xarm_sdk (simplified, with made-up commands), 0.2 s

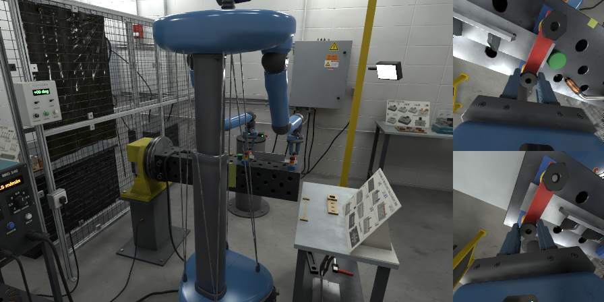R 561 -189 223, 0 0 -100, -75 66 0, 35. L 487 102 223, 0 0 -100, -44 90 0, 34. Base. Camera -1107 -709 791, 81 50 -31, 53 -85 1
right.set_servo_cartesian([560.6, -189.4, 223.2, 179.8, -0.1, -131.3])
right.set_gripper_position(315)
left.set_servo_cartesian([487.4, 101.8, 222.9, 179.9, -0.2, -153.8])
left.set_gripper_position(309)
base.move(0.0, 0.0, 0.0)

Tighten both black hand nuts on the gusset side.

right.set_servo_cartesian([560.9, -189.6, 224.1, 179.8, -0.1, -158.8])
right.set_gripper_position(228)
left.set_servo_cartesian([488.6, 101.6, 223.1, 179.9, -0.2, -181.3])
left.set_gripper_position(0)
base.move(0.0, 0.1, 0.0)
